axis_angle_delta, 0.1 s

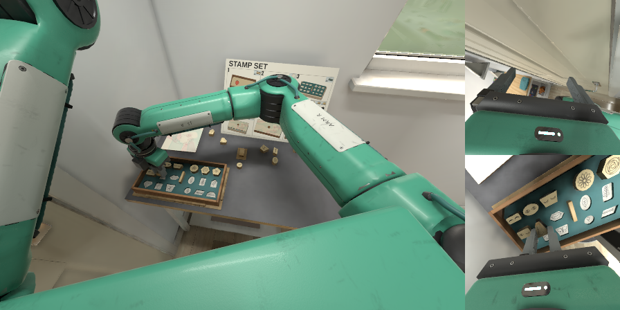R 481 165 57, -1 1 -100, -62 -79 0, 22. L 238 297 767, -39 76 -53, 68 -15 -72, 110. Base. Head -12 52. Camera 128 -15 547, 60 -13 -79, -21 -98 0

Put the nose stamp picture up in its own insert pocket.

right position: 0.0 0.1 -0.4; gripper: 1.6
left position: 0.0 0.0 0.0
base: 0.0 0.0 0.0
